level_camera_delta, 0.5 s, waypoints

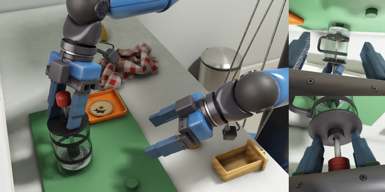R -158 422 473, -26 90 -35, 81 0 -59, 47. L 26 476 476, -81 58 8, -11 0 -99, 86. Base. Camera 579, 0 62 79, 100 -1 0

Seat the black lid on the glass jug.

R501516501501500499499 L499501499500500500500 B499500500
